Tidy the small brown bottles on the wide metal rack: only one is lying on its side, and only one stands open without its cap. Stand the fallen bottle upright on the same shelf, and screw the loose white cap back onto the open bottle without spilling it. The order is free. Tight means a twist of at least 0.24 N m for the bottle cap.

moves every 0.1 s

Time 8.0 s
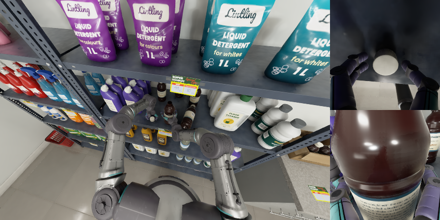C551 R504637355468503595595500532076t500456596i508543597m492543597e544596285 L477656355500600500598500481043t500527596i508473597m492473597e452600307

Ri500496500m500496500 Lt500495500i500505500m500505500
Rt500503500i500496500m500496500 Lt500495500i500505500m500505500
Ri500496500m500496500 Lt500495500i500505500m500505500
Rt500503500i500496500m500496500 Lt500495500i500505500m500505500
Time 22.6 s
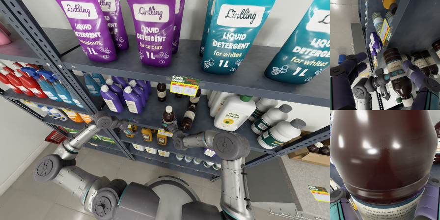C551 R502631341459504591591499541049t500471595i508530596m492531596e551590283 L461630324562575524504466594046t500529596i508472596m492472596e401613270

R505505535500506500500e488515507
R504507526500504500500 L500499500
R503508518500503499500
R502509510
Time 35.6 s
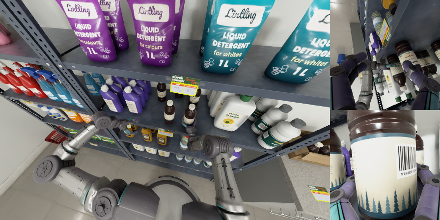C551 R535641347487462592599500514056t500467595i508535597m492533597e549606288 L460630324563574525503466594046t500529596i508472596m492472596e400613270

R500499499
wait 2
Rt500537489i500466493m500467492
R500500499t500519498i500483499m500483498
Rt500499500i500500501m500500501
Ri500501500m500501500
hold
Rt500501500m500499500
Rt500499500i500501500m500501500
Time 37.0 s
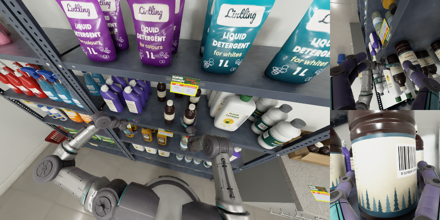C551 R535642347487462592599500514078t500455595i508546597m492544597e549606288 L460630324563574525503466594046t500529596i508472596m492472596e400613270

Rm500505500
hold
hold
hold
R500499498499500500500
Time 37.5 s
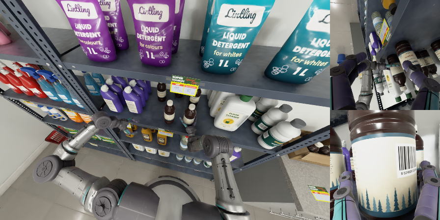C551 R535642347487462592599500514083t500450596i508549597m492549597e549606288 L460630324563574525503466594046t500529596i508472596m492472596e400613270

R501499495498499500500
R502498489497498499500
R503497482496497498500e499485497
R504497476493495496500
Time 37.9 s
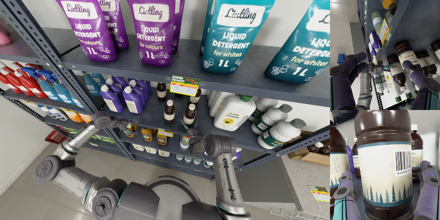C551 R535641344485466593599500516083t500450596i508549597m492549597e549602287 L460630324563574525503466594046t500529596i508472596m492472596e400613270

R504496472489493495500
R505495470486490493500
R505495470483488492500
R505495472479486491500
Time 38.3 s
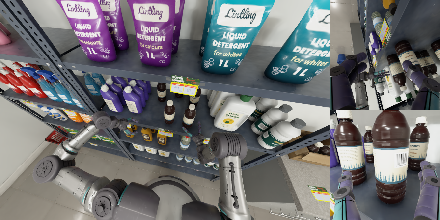C551 R537640331470485594595495529083t500450596i508549597m492549597e550589282 L460630324563574525503466594046t500529596i508472596m492472596e400613270

R504495474477485489500
R503495476476484489500e489466475
R504496478476484489500e496469473
R504496480479487490500e503474474
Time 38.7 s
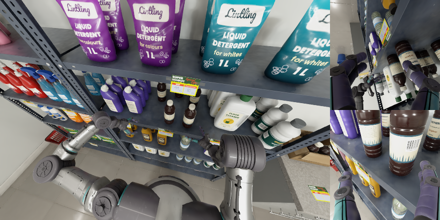C551 R539638319448529580583495555083t500450596i508549597m492549597e548573272 L460630324563574525503466594046t500529596i508472596m492472596e401613270

R503497484483489492500
R502498488488491494500
R501498493492494496500
R500499496496497498500
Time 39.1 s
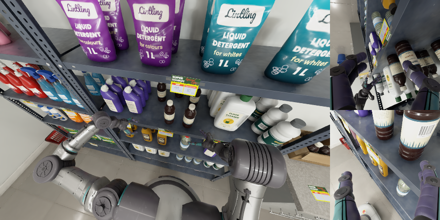C551 R540637313442549565575500566083t500450596i508549597m492549597e548567265 L460630324563574525503466594046t500529596i508472596m492472596e400613270

hold
hold
R500499500
hold
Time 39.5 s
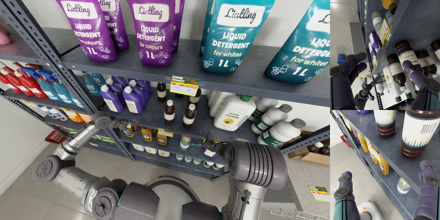C551 R540638312442550564574500567083t500450596i508549597m492549597e547567265 L460630324563574525503466594046t500529596i508472596m492472596e400613270

hold
hold
hold
R500500500
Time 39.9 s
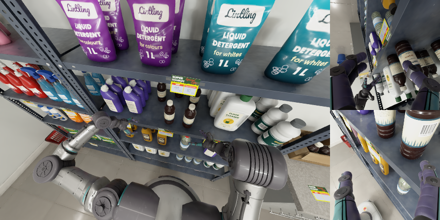C551 R540637312442550564574500567083t500450596i508549597m492549597e547567265 L460630324563574525503466594046t500529596i508472596m492472596e400613270

done
